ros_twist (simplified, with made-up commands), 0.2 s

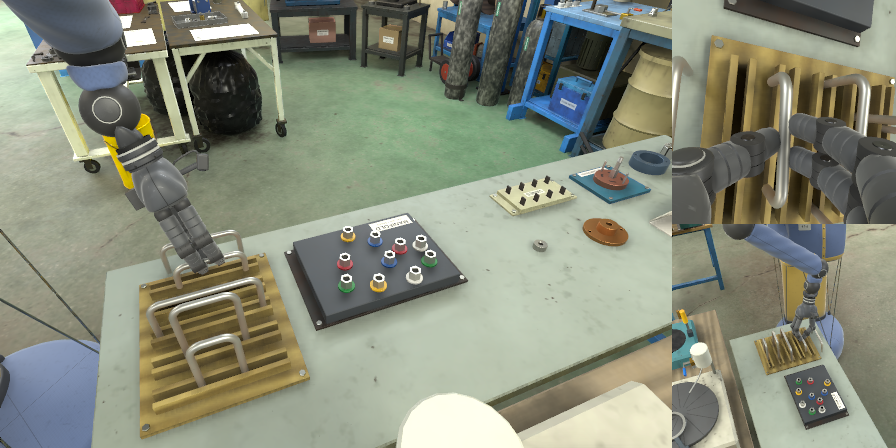R 640 -170 94, 32 -27 -91, 19 -92 34, 4, tips 0 -14 176, 15 13 178, -15 12 178. Camera 759 -699 562, 15 76 -63, 98 -20 -1

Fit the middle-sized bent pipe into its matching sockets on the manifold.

twist: {linear: {x: 0.103, y: -0.001, z: 0.027}, angular: {x: 0.00, y: 0.00, z: 0.00}}
gripper: {position: 0.000}
thumb: {thumb_x: 0.000, thumb_y: 0.000, thumb_z: 0.000}
index: {index_x: 0.000, index_y: 0.000, index_z: 0.000}
middle: {middle_x: 0.000, middle_y: 0.000, middle_z: 0.000}
